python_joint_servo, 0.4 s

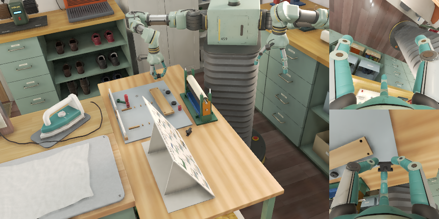R joints 89 94 -91 139 -124 108 27, 260 -407 979, -2 2 -100, -96 29 3, 34, tips 0 -23 147, 24 14 148, -21 12 147. L joints 109 46 -81 117 -115 130 -63, 400 210 1154, 0 0 -100, 0 -100 0, 142, tips 0 82 147, 71 -41 147, -71 -41 147. Torso joints 400. Base. Camera 1751 65 1875, -77 -23 -59, -23 97 -9
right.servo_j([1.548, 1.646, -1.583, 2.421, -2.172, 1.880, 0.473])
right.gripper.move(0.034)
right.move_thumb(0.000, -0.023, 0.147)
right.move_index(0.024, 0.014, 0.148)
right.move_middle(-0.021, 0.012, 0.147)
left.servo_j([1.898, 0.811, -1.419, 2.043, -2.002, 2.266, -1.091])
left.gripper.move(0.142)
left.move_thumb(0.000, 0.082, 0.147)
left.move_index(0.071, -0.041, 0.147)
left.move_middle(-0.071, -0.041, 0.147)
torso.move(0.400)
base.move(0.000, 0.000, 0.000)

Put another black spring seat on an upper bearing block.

right.servo_j([1.607, 1.520, -1.473, 2.385, -2.141, 2.045, 0.141])
right.gripper.move(0.017)
right.move_thumb(0.000, -0.021, 0.147)
right.move_index(0.021, 0.012, 0.147)
right.move_middle(-0.017, 0.010, 0.146)
